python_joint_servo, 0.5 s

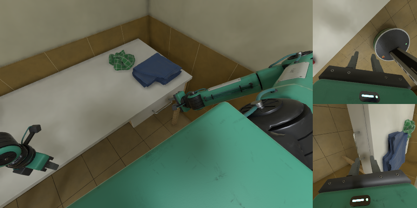R joints 36 79 -85 117 -3 -34 -3, 468 -410 855, 67 7 -74, 74 7 67, 32. L joints 73 57 -96 124 71 -79 24, 443 238 964, 1 0 -100, -72 -69 0, 40. Torso joints 759. Base. Head -34 54. Camera 114 -42 1539, 48 -33 -82, -56 -83 0
right.servo_j([0.622, 1.373, -1.488, 2.043, -0.048, -0.601, -0.051])
right.gripper.move(0.032)
left.servo_j([1.282, 0.988, -1.671, 2.168, 1.235, -1.377, 0.414])
left.gripper.move(0.040)
torso.move(0.759)
base.move(0.000, 0.000, 0.000)
head.move(-0.600, 0.951)

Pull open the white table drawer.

right.servo_j([0.448, 1.246, -1.423, 1.870, -0.439, -0.581, 0.249])
left.servo_j([1.281, 0.988, -1.672, 2.168, 1.234, -1.377, 0.414])
head.move(-0.598, 0.952)
